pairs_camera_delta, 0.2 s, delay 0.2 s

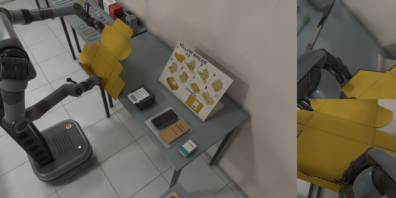R -354 -117 1500, 5 7 100, 76 -64 1, 5, tips 16 36 123, 24 57 123, 6 58 123, -14 58 120. L -318 -472 1554, 50 75 -43, -59 -7 -80, 37, tips 17 -21 123, 26 -73 125, 6 -76 124, -15 -74 121. Base. Camera 1125, 1 -61 -79

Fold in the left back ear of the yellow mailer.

R: position x=+2 y=+1 z=+3 rotation rx=-0.4 ry=-0.2 rz=+0.4 grip=-5 thumb thumb_x=+6 thumb_y=+27 thumb_z=-12 index index_x=+0 index_y=-10 index_z=-4 middle middle_x=+0 middle_y=-7 middle_z=-3 ring ring_x=+0 ring_y=-2 ring_z=-1 | L: position x=+20 y=+19 z=-14 rotation rx=+0.0 ry=-0.1 rz=+0.0 grip=-24 thumb thumb_x=-1 thumb_y=-11 thumb_z=+0 index index_x=-1 index_y=+11 index_z=+0 middle middle_x=+0 middle_y=+14 middle_z=+0 ring ring_x=+1 ring_y=+12 ring_z=+0 | base forward=+0 left=+0 turn_left=+0.0
